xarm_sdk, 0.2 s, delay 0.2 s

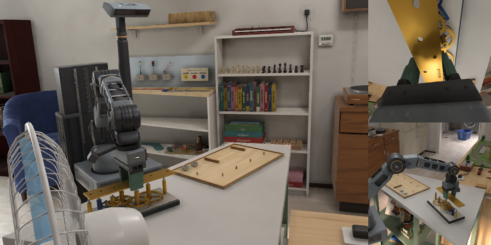R 592 -142 106, -1 1 -100, -100 0 1, 50. Base. Camera 1493 -547 512, -81 53 -24, 56 83 -5
arm.set_servo_cartesian([592.1, -142.3, 106.3, 179.4, 0.4, -90.1])
arm.set_gripper_position(451)
base.move(0.0, 0.0, 0.0)

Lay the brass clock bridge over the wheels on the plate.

arm.set_servo_cartesian([591.8, -141.4, 97.6, 179.5, 0.3, -90.1])
arm.set_gripper_position(361)
